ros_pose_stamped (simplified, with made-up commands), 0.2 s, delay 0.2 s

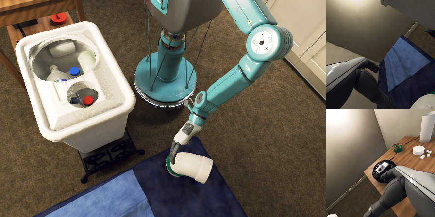R 455 -436 674, 53 67 -52, 56 -74 -38, 96, tips 15 -12 123, 21 106 124, 4 106 125. L 333 618 317, 13 38 -92, -94 -25 -23, 96, tips 16 12 123, 21 -102 125, 4 -106 126. Camera 583 757 1135, -30 -36 -88, -87 47 10
right_pose: {position: {x: 0.4553, y: -0.4360, z: 0.6737}, orientation: {x: -0.851, y: -0.190, z: -0.380, w: 0.309}}
right_gripper: {position: 0.0960}
right_thumb: {thumb_x: 0.0150, thumb_y: -0.0120, thumb_z: 0.1231}
right_index: {index_x: 0.0212, index_y: 0.1056, index_z: 0.1243}
right_middle: {middle_x: 0.0040, middle_y: 0.1063, middle_z: 0.1253}
left_pose: {position: {x: 0.3329, y: 0.6178, z: 0.3166}, orientation: {x: -0.789, y: 0.580, z: 0.061, w: 0.194}}
left_gripper: {position: 0.0960}
left_thumb: {thumb_x: 0.0156, thumb_y: 0.0120, thumb_z: 0.1230}
left_index: {index_x: 0.0210, index_y: -0.1022, index_z: 0.1254}
left_middle: {middle_x: 0.0039, middle_y: -0.1065, middle_z: 0.1255}

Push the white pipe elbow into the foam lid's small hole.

right_pose: {position: {x: 0.4550, y: -0.4360, z: 0.6738}, orientation: {x: -0.851, y: -0.190, z: -0.380, w: 0.309}}
left_pose: {position: {x: 0.3046, y: 0.6062, z: 0.2839}, orientation: {x: -0.822, y: 0.530, z: 0.060, w: 0.201}}
left_thumb: {thumb_x: 0.0156, thumb_y: 0.0123, thumb_z: 0.1235}
left_index: {index_x: 0.0211, index_y: -0.1052, index_z: 0.1244}
left_middle: {middle_x: 0.0046, middle_y: -0.1064, middle_z: 0.1255}
